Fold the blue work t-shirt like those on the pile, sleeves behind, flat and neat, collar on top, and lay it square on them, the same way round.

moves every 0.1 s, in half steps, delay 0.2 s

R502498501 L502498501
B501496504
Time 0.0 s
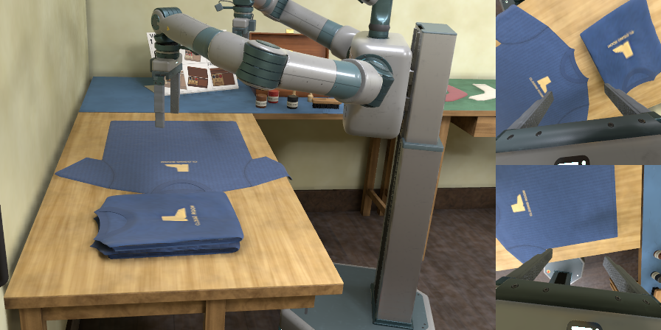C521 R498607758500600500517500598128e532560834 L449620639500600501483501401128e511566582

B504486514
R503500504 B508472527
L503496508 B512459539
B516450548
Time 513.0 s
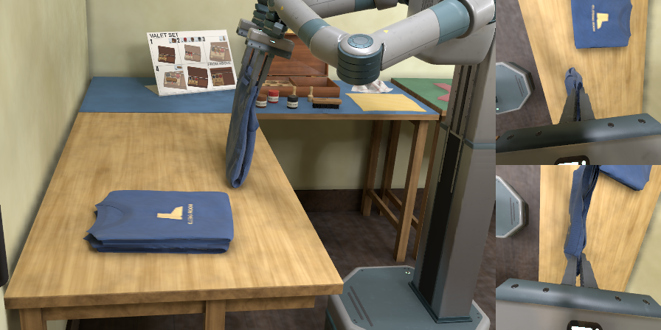C521 R500603708475597498404475486008e540560789 L507603658476597496404475487007e569561591

R471438495503500475500e476410462 L473438496506500474500e468424531
R478440496502500477500e480424462 L477440498504500478500e473422529
R484444497502500481500e486434465 L483446499502500481500e477426527
R487454499502500486500e489444471 L487454499502500486500e478436527
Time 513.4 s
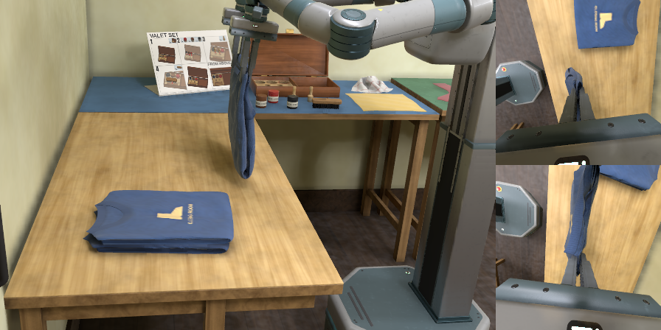C521 R494594707490600499401490486008e536546784 L501594657491600499401491486007e563547595

R492464498501500489500e491454476 L492464498501500489500e485448522
L496478498501500494500
R500488500 L500488500
R502494501501500498500 L502494501501500498500
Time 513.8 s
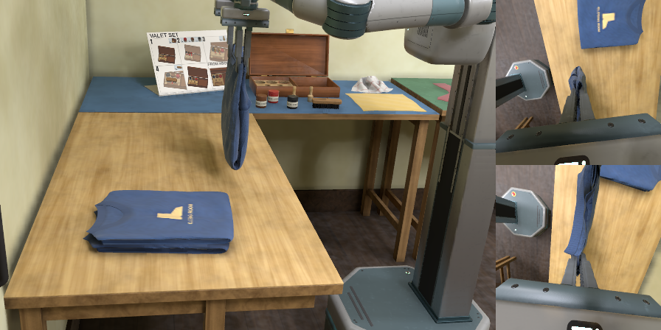C521 R492587706499600500401499486008e534536779 L498587657499600500401499486007e560536598

hold
hold
hold
hold
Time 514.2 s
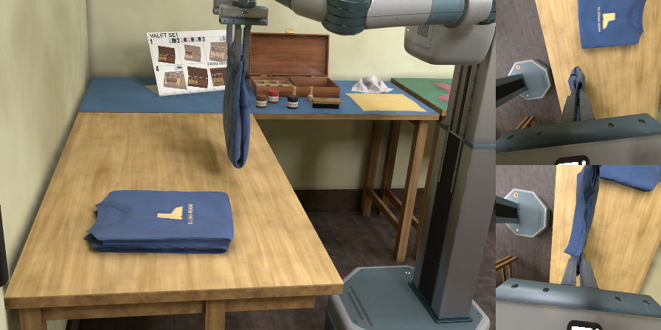C521 R491587706500600500401500486008e534535779 L498587657500600500401500486007e559534599

hold
hold
L504498500
hold
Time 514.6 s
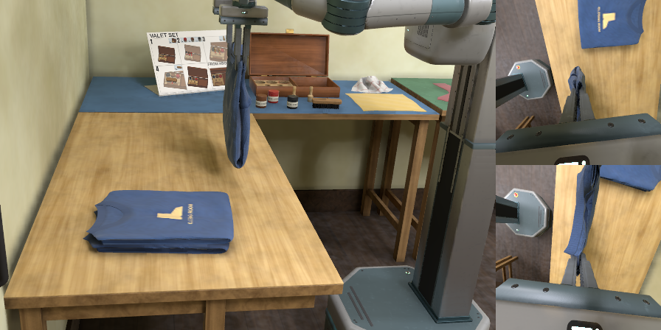C521 R491587706500600500401500486008e534535779 L498587657500600500401500486007e559534599

hold
R504498502
R506498501 L506498501 B501500500
R508498502 L508498502 B502500500
R510498502 L510498502 B503500500
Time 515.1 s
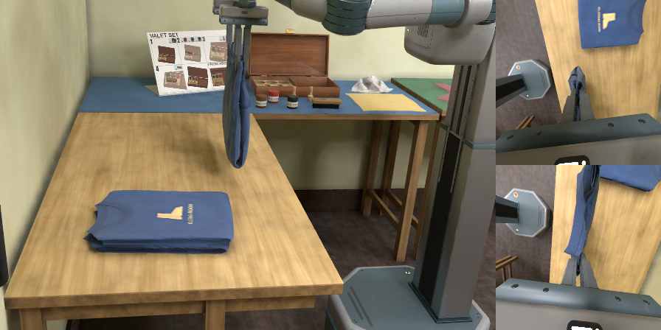C521 R491587706500600500401500486008e534535779 L498587657500600500401500486007e559534599

R512498503 L511498501 B504500500
R514498502 L514498502 B505500500
R519498502 L517498501 B506500500
R521498503 L521498503 B507500500
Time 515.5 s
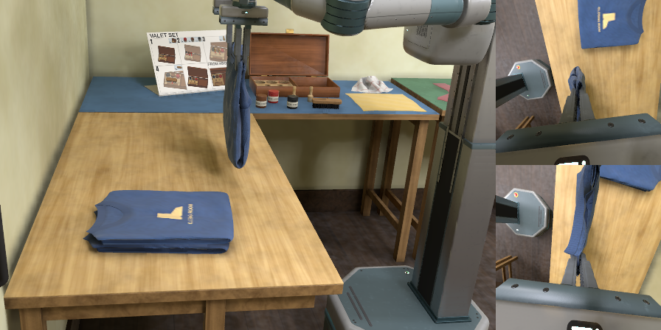C521 R491587706500600500401500486008e533535779 L498587657500600500401500486007e558535598

R522496504 L522498501 B507500500
R523496502 L525498503 B508500500
R527496504 L527496504 B509500500
R530498503 L529496505 B510500500
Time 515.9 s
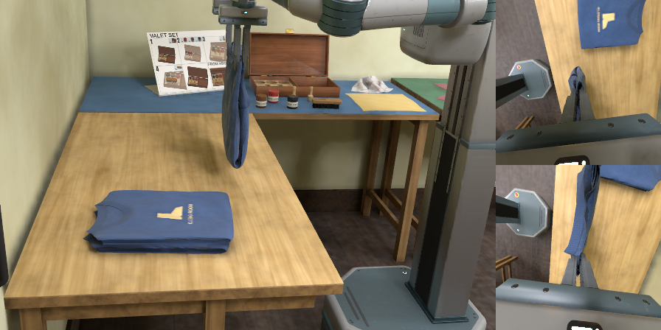C521 R491587706499600500401499486008e530535780 L498587657500600500401500486007e556535597

R530500503 L529498505 B510500500
R531498504 L531498504 B511500499
R533498504 L535498505 B512500499
R537498506 L537498506 B512500500
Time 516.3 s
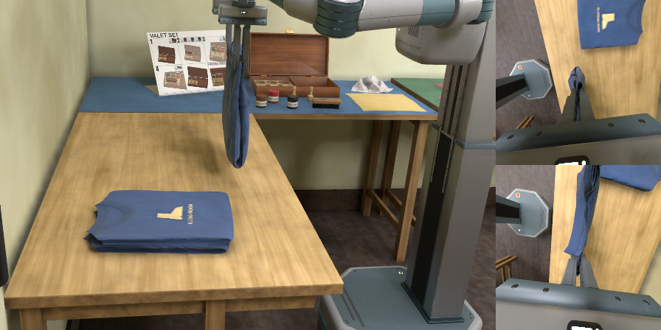C521 R491587706499600500401499486008e526536782 L497587657500600500401500486007e553536594

R538498504 L538498504 B513500500
R540498503 L540498503 B513500500
R542496504 L540496503 B514500500
R543498507 L542498504 B515500500
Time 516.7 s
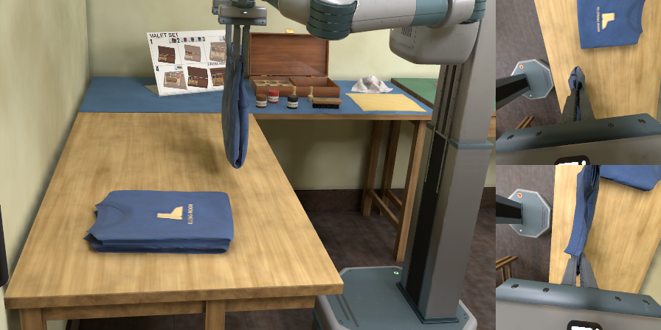C521 R491587706499600500401499486008e522537784 L497587657500600500401500486007e549537591

R543496507501500498500 L543496507 B515500500
R543498507 L543498507 B515500500
R546498506 L546498506 B516500499
R548498507 L548498505 B517500499
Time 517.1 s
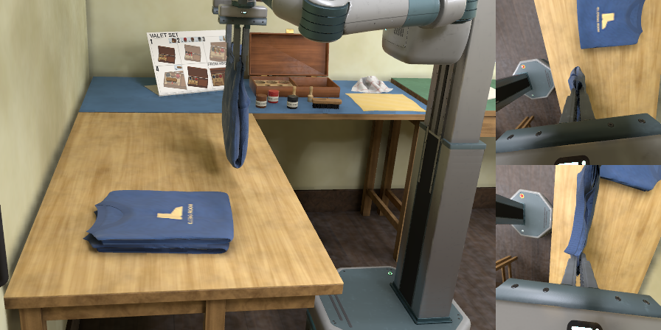C521 R491587706499600500401499486008e516538785 L497587657500600500401500486007e544537588

R548498507 L548498505 B517500500
R548498505e503498512 L548498505 B516500500
R550498506 L548498505e508500488 B516500500
R552498507 L550498506e507500490 B517500500
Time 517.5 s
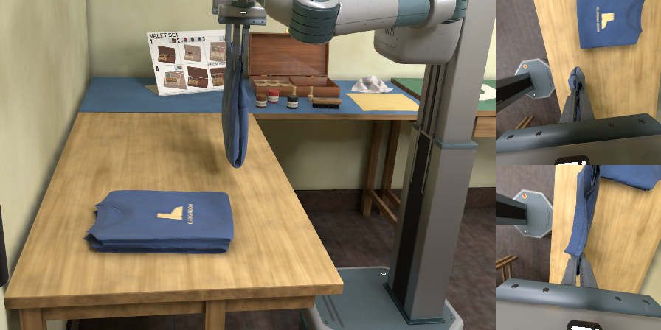C521 R490587707499600501401500486008e510539787 L497587657500600500401500486007e538538585

R552498507 L552498507e507502490 B518500500
R550500506 L549500508e506504492 B517500500
R548498507 L548498507 B517500500
R549496508 L550496506 B517500499
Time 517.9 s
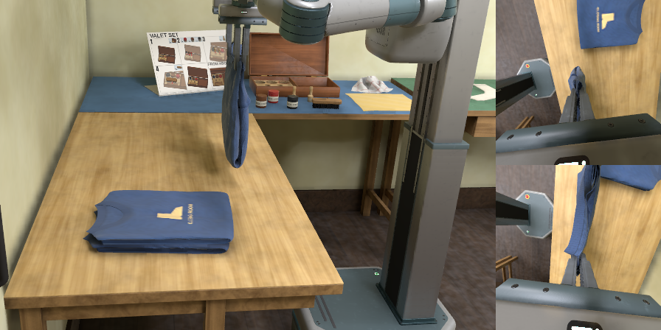C521 R491586706499600500401499486008e503538788 L498586657500600500401500486007e532538582

R552496507 L552496507 B518500499
R550498506 L550498506 B517500500
R548498505 L548498505 B517500500
R548498505 L548498505 B516500500
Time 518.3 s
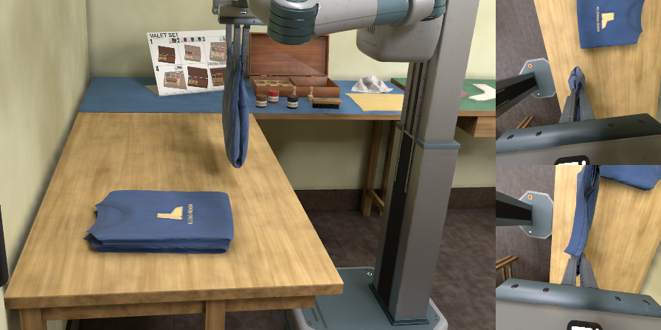C521 R491586707500600500401500486008e496538789 L497587657500600500401500486007e525539580

R548498505 L548498507 B516500500
R548498507 L548498507 B516500500
R548498507 L548498507 B516500499
R545498508 L546498506 B516500499
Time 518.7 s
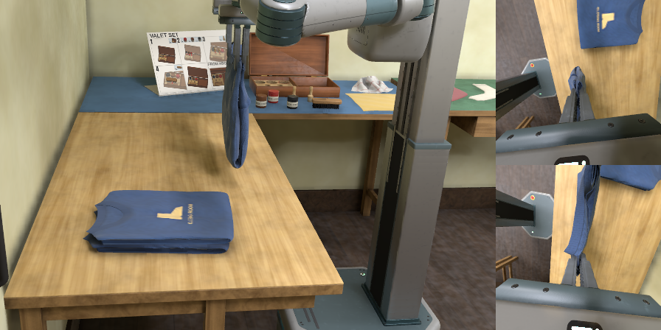C521 R491587706500600501401500486008e489539788 L498587657500600500401500486007e519539578

R544498505 L544498505 B515500500
R542498504 L544498505 B514500500
R542498504 L542498504 B514500500
R541496506 L541498506 B514500500
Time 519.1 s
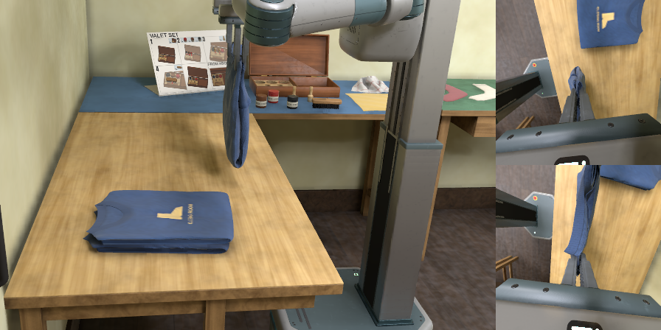C521 R491587707500600501401500486008e483539788 L498587657500600500401500487007e512539577

R540498505 L537498506 B513500500
R538498504 L535498505 B512500500
R536498503 L535498505 B511500500
R533498504 L535498505 B511500499
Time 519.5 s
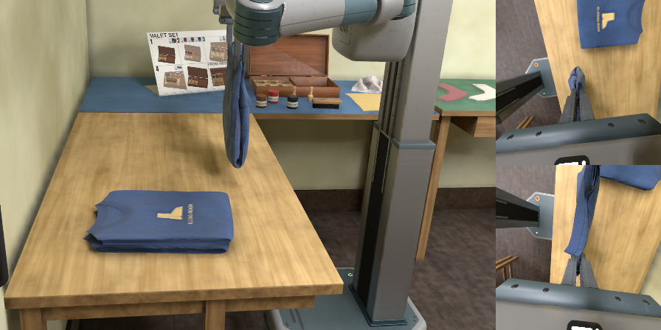C521 R491587707500600501401500487008e477539787 L498587657500600500401500487007e506539576

R531498504 L533498504 B510500499
R529498505 L530498503 B509500500
R527498504 L527498504 B508500500
R527498504 L525498503 B508500500
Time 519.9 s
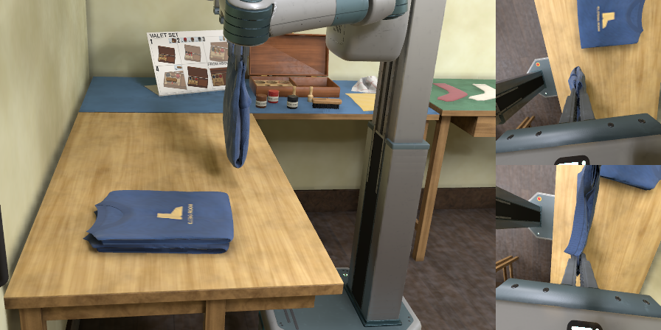C521 R492587707500600501401500487008e472539786 L498587658500600500401500487007e501539576

R523498502 L522498504 B507500500
R521498503 L521498503 B506500500
R519498502 L519498502 B506500500
R516498503 L517498501 B505500500
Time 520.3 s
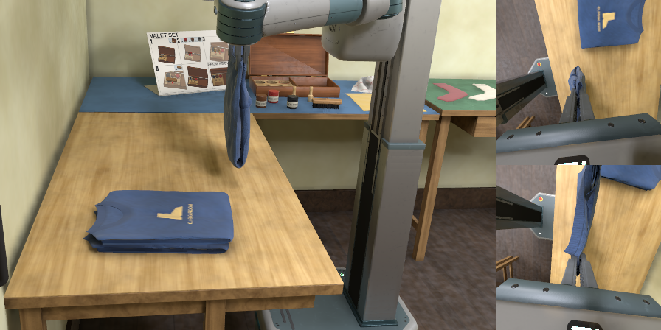C521 R492587707500600501401500487008e468539785 L499587658500600500401500487007e497539576

R513498501 L513498501 B503500500
R511498501 L511498501 B502500500
R511496501 L511496501 B502500500
hold
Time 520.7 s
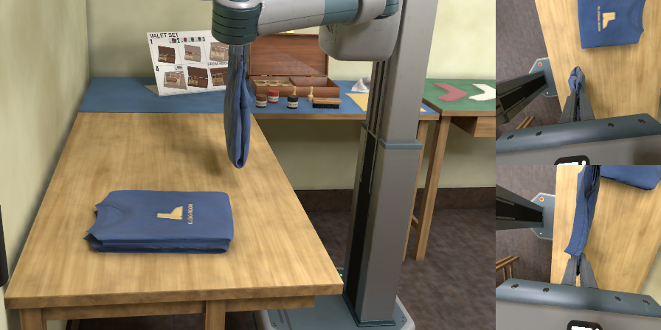C521 R492587707500600501401500487008e466539784 L499587658500600500401500487007e495539576

R504498502
hold
hold
hold
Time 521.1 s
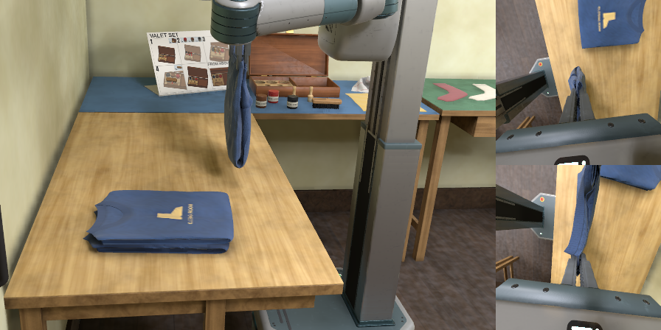C521 R493587707500600501401500487008e466539784 L499587657500600500401500487007e494539576

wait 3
B500501500
B501508500
R503498499 B502519500
B503530500
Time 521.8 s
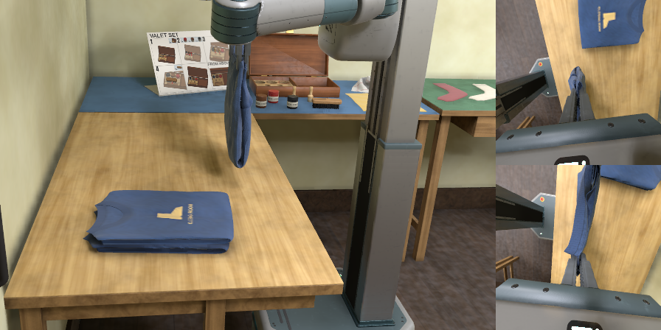C521 R493587707500600500401500487008e466539784 L499586657500600500401500487007e494539576

B504541501
B506550501
B507557501
B507562501
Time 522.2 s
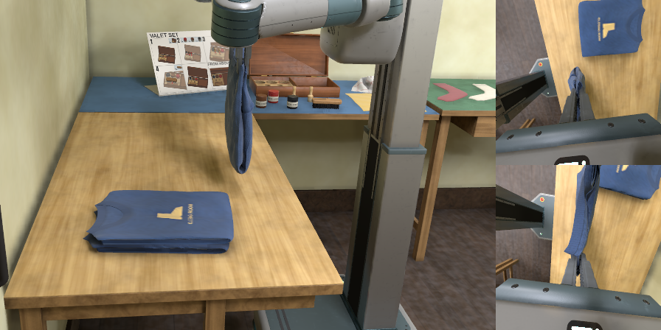C521 R493587692500600500401500486008e466539771 L500586643500600500401500486007e495539563

B506564501
B506564501
B507563501
B507559501
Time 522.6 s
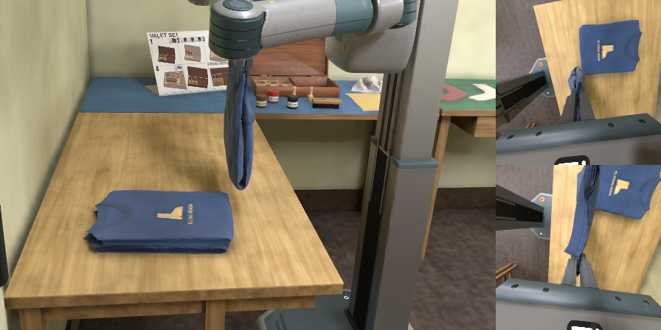C521 R493587664500600501401500486008e466539744 L500587615501600500401501486007e496539537

B506553501
B505546501
B504537501
B502525501
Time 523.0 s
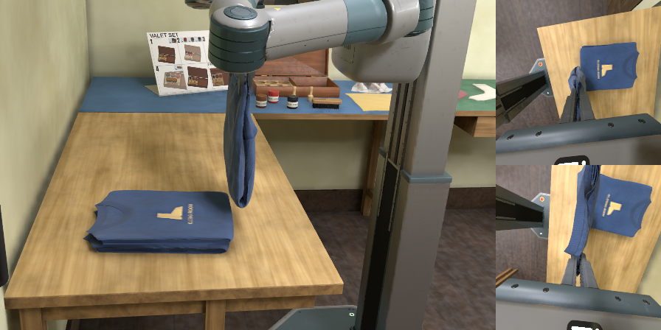C521 R494587638500600501401500486008e467539718 L501587588500600501401501486007e497539510

B501514501
hold
hold
hold
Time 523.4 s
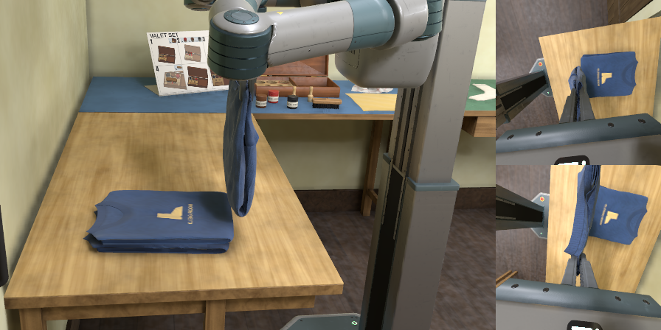C521 R495586628500600501401500486008e467539706 L502587578500600501401500486007e497539498

hold
hold
hold
hold
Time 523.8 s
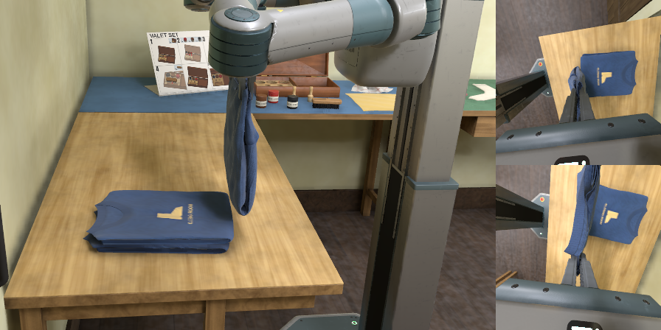C521 R495587629500600500401500486008e467539705 L502586580500600500401500486007e498539498

hold
hold
hold
hold
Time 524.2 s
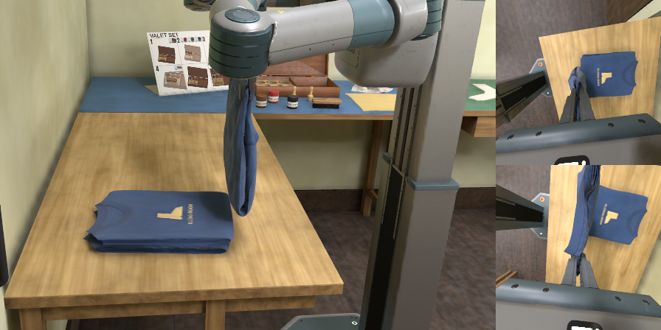C521 R495587629500600501401500486008e467539705 L502587579500600500401500486007e498539498

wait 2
Re500504500 Le500504500
R502496501e498506499 L502496501e498506499
Re496508498 Le497508501
Re496510498 Le497510501
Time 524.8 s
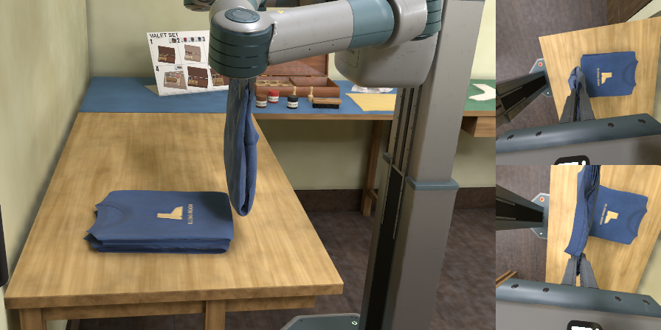C521 R495587629500600501401500486008e467539705 L502587579500600500401500486007e498539498

Re497510496 Le496512503
Re497512496 Le496512503
Re497514496 Le496514503
Re497516496 Le496514503
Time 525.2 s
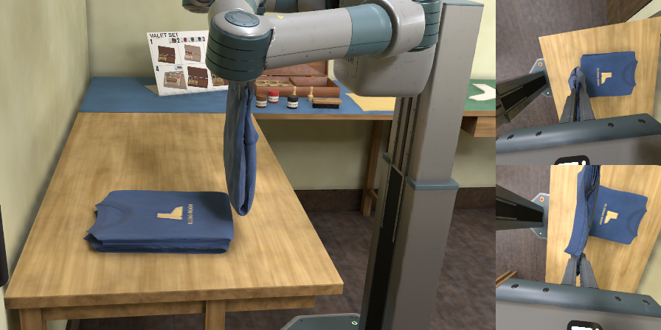C521 R494586629500600501401500486008e466540705 L501586579500600500401500486007e497540498

Re500514496 Le496516503
Re501512498 Le499514502
Re499516497 L504500500e500516504
R504500500e499516497 Le501516503
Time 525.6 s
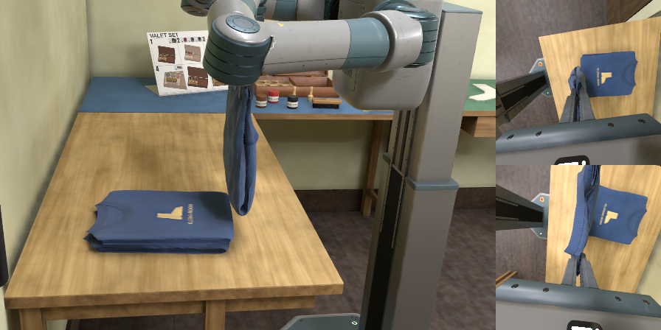C521 R494586629500600501401500486008e466542704 L501586579500600500401500486007e496542499

Re501514498 Le499514502
hold
Re500510500 Le500508500
R504500502
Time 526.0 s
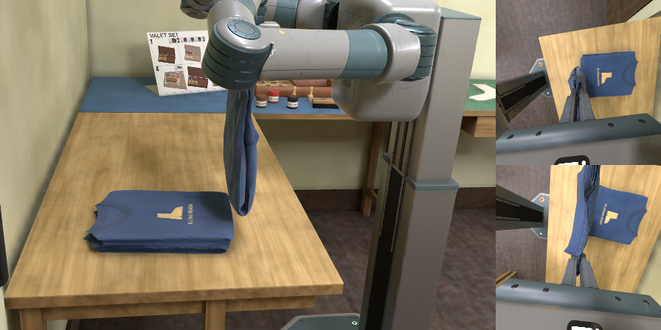C521 R495586629500600501401500486008e466544703 L502586579500600500401500486007e496544499

hold
hold
hold
hold
hold
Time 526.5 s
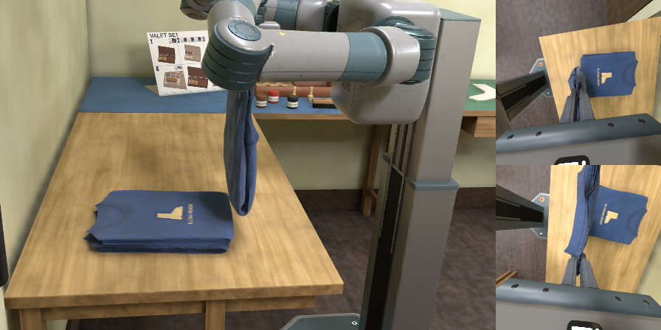C521 R495587629500600501401500486008e466545703 L502586579500600500401500486007e496545499

R504498497e502494501 L502500496e506496492
R504498491500502500500e502484501 L499500493500502500500e510490483
R505498485501504498500e500478496 L496500485500504500500e517486477
R506498478e500474491 L495498478e521486470
R506500472499506497500e499476484 L492500470501506498500e530482463
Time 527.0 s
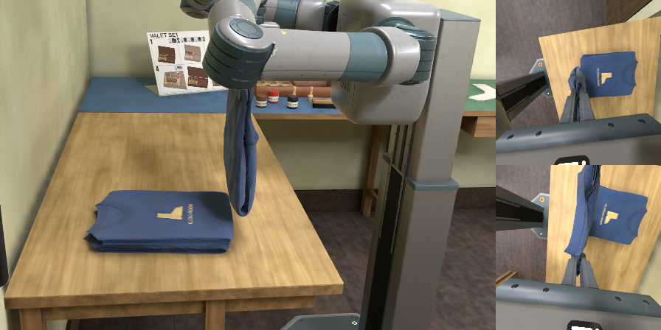C521 R495587628500600501401500486008e466543703 L501587579500600500401501486007e497544498

R504502467498508499500e498474481 L492502465501508498500e537476458
R505504465498508499500e499470479 L493504464499508497500e541466455
R504504462499508497500e498476475 L494504462498508499500e539466459
R504506462499506497500 L495506463499506497500e536482460
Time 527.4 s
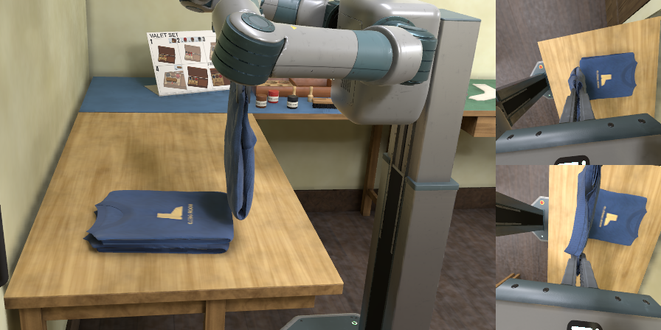C521 R495587624501600501401501490008e466539700 L500587574501600500401501490007e501540493

R503508464499504497500 L497508463
R503510466499502497500 L500510467501502498500
R502510472 L500510471
R501510478 L501508478
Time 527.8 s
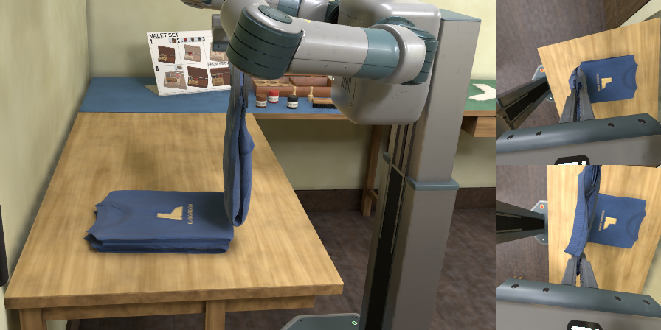C521 R496588617502600500400502492008e465535696 L499588568502600500400502493007e507536486

R502508486 L502506486499500497500
L503504493
hold
R502498501499500497500
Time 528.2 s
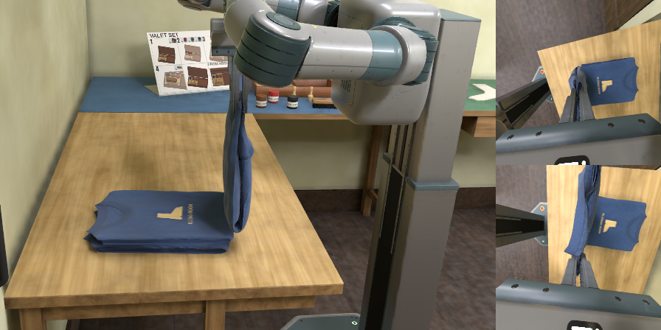C521 R495590614503600500400503493008e464536692 L499590564503600500400503493007e510538483

hold
hold
hold
hold
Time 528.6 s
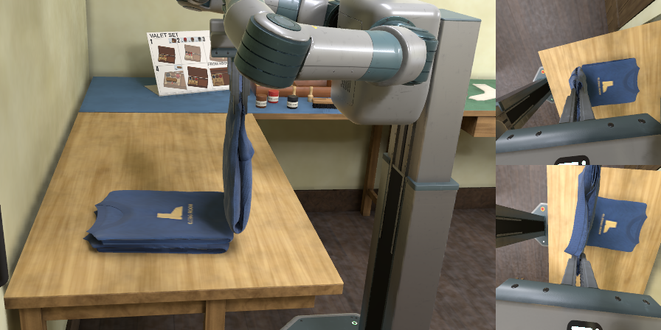C521 R495590613504600500400504493008e464537691 L499590564504600500400504493007e511539482

hold
R504498502 L503496504
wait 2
R499498502 L502498501
R494500499 L498498499
R486500498500498500500 L493500497500498500500
R480502495 L488502497500496500500
R478508496501496498500 L486508496501496498500
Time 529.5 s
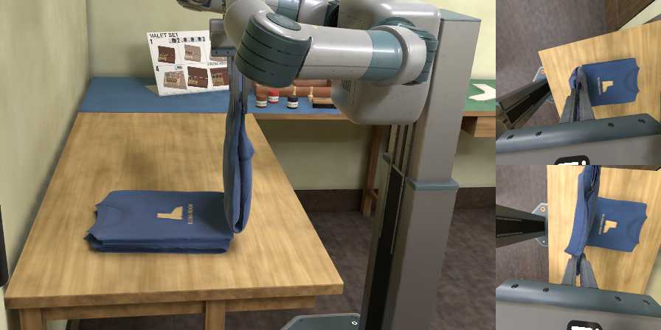C521 R495590613504600500400504493008e464537691 L499590564504600500400504493007e511539482

R479516497501496498500 L486516498501496498500
R483524499500496496500 L487524499500496496500
R485530500500498496500 L487530500500498496500
R484532501501500494500 L484530501501498494500
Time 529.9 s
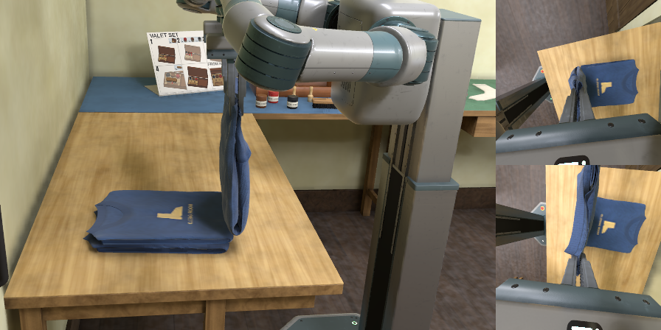C521 R491591612505600501401505491008e464539691 L496591563504600501401504491007e511540482

R481530502501500494500 L481530502501500494500
R478526501501500494500 L478526501501500494500
R474522499499500493500 L473522501501500494500
R471520500499500493500 L470520499501502494500
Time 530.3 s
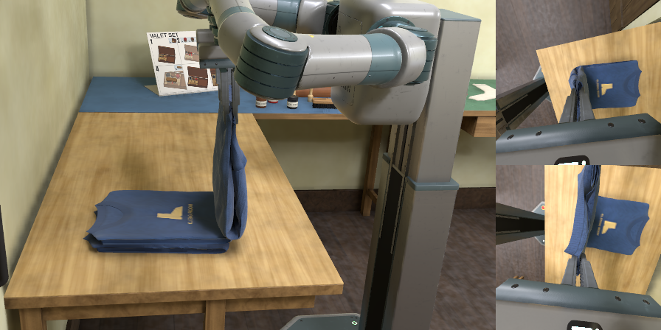C521 R488597612508600501401508490008e464544692 L493596563507600501401508490007e510544482

R470518499501500494500 L470518499501500494500
R470518499501500494500 L470518499501502494500
R470518499501502494500 L470518499501500494500
R471520500501502494500 L468518498501500494500
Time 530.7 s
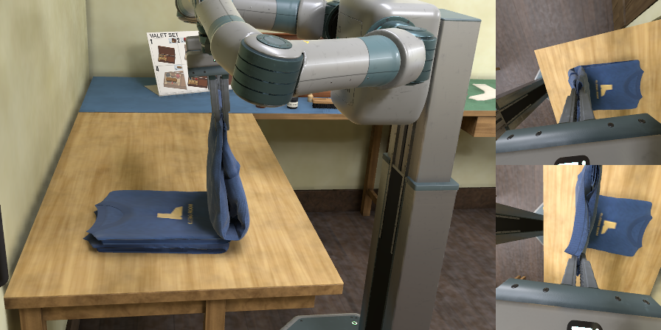C521 R484600612512599501401512490008e464548694 L488600562511599501401511490007e509547483

R471520500 L469520501500500496500
R471522500500500496500 L469522501500500496500
R471522500500500496500 L471522500500502496500
R471522500500500496500 L471522500500502496500
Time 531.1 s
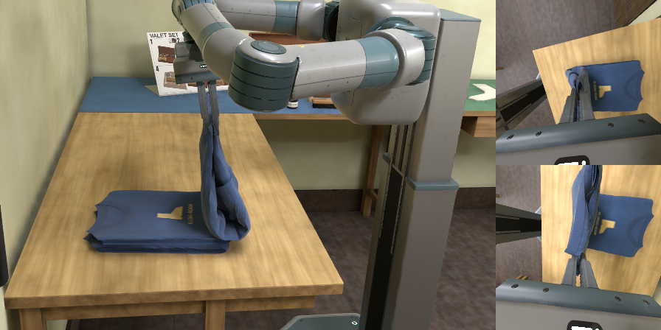C521 R478604611515599501402515491008e464551694 L483604562515599502402515490007e507550485

R471524500500500496500 L471524500500502496500
R474524499500500496500 L473524501500500496500
R474526499500502496500 L474526499500500496500
R476526500500502496500 L474526499500500496500
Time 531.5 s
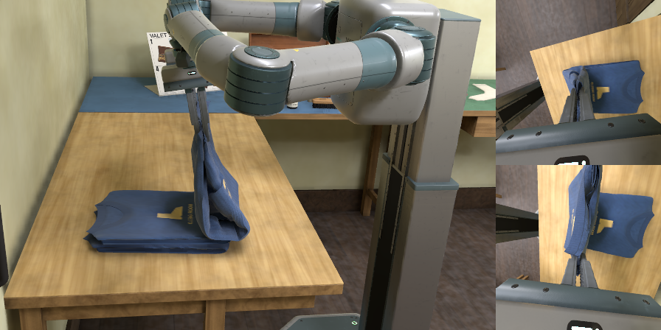C521 R473608611518598502402518491008e464554694 L478608562518598502402518491007e506553487

R476526500500502496500 L474526499500500496500
R476526500500500496500 L474526499500500496500
R473526501500500496500 L473526501500500496500
R473526501500500496500 L473526501
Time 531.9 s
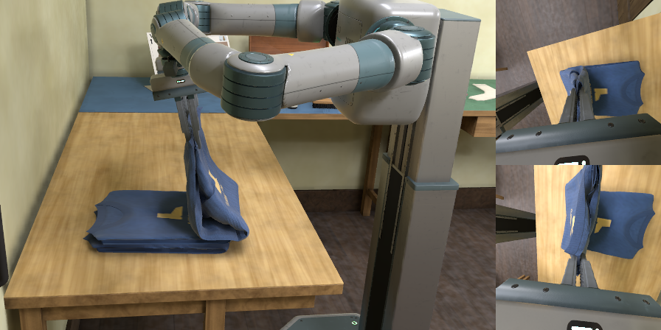C521 R469612611520598501402520491008e464557694 L473612561521598502403521491007e504555489

R473526501502500496500 L471524500501500498500
R474526499502500496500 L472524498501500498500
R474526499 L474526499500500496500
R474526499500502496500 L476526500
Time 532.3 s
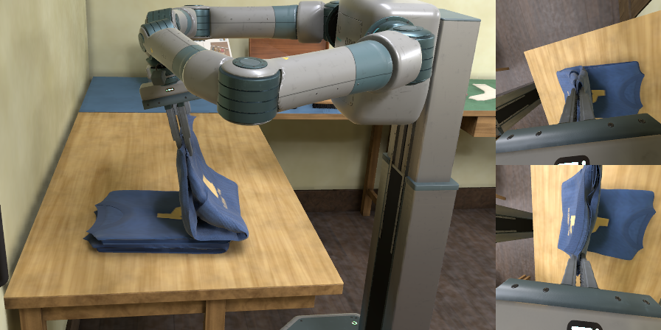C521 R464617611523597502403523492008e464560693 L468617561523597502403523491007e502558491

R474526499 L474526499500502496500
R473526501 L473526501
R476526500499500497500 L473526501e486508520
R478524501 L478524501501500498500
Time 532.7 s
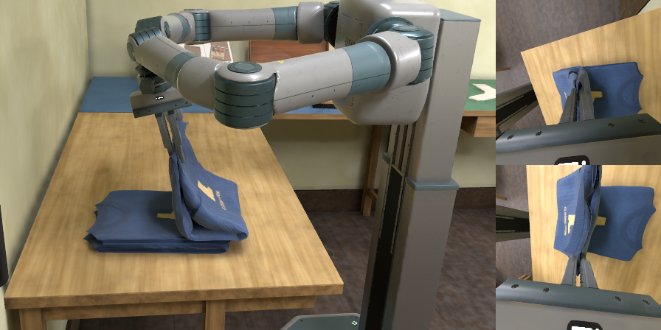C521 R460621610525597502404525492008e464562691 L464621561525597502404525492007e500560493

R480520500501500498500 L480520500
R485516500501500498500 L485516500501500498500
R489512499 L489512499
R495506502
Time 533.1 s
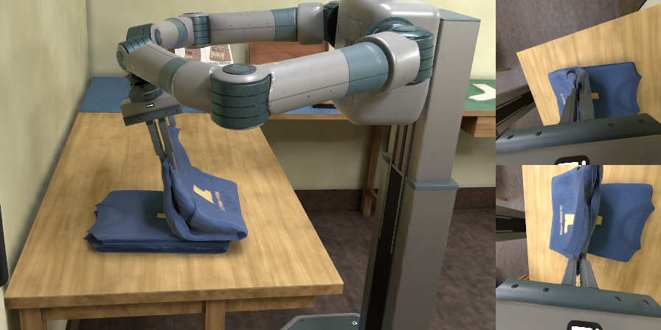C521 R455625610526596502404526492008e464565690 L460625560526596502404526492007e499562496

hold
hold
hold
hold
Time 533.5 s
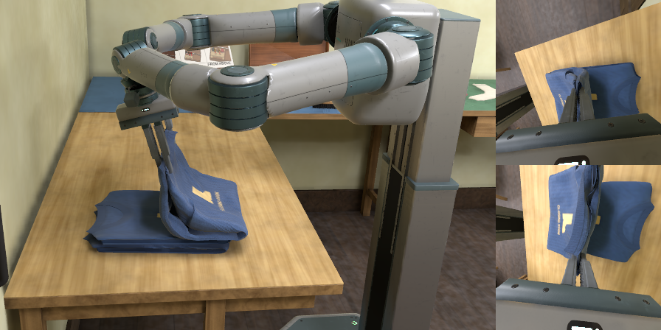C521 R454627610527596502404527492008e464566689 L458627560527596502404527492007e498563497

R502498501501500498500
L499500502499500497500
R500500500 L497500501
R496502500 L493502501
R488506501499500497500 L489504499
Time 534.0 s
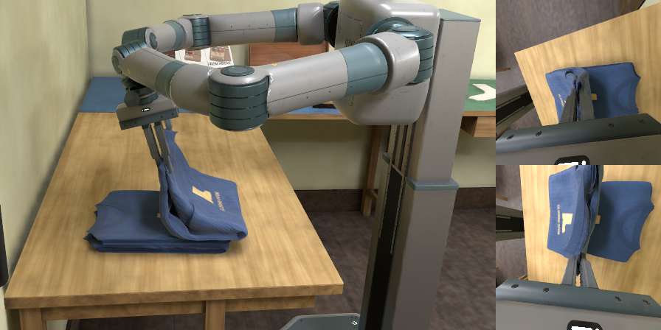C521 R454627610527596502404527492008e464566688 L458627560527596502404527492007e498563497

R484508501 L485506500501500498500
R480510500 L480510500
R478512499499500497500 L478512501499500497500
R476512500 L476514500499500497500
